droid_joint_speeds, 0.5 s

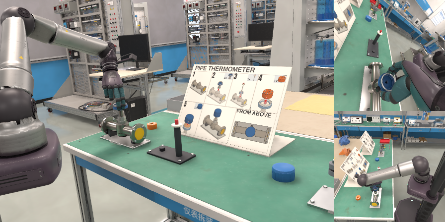R joints -83 49 -52 80 9 91 127, 391 298 947, 0 -1 -100, -8 -100 1, 51, tips 16 13 124, 24 80 126, 6 79 126, -10 42 56, -22 42 51. Torso joints 632. Base. Camera 190 -858 1214, 31 92 -26, 94 -34 -8

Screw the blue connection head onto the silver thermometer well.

[0.06, 0.04, -0.01, -0.07, 0.11, 0.12, 0.17, 0.62, 0.000, 0.000, 0.000, 0.000, 0.000, 0.000, 0.000, 0.000, 0.000, 0.000, 0.000, 0.000, 0.000, 0.000, 0.000, 0.000, 0.000, 0.000, 0.000]
